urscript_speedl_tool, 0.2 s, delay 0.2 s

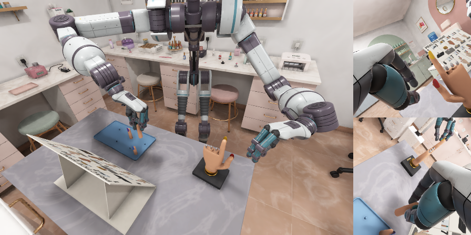R -196 475 542, -7 98 -20, 94 -1 -34, 2, tips 22 42 152, 24 74 154, 9 55 78. L 239 452 350, -61 74 -28, 67 67 31, 10, tips 22 -43 153, 30 -73 155, 6 -73 155. Base. Camera 646, -3 62 78, 100 6 0

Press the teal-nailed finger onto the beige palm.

speedl(in_tool([0.007, 0.144, -0.046, 0.12, 0.00, 0.67]), a=5) # right
rq_move(255) # right
set_thumb([0.000, 0.000, 0.000]) # right
set_index([0.000, 0.000, 0.000]) # right
set_middle([0.000, 0.000, 0.000]) # right
speedl(in_tool([0.000, 0.000, 0.000, 0.00, 0.00, 0.00]), a=5) # left
rq_move(234) # left
set_thumb([0.000, 0.000, 0.000]) # left
set_index([0.000, 0.000, 0.000]) # left
set_middle([0.000, 0.000, 0.000]) # left
set_base([0.000, 0.000, 0.00])
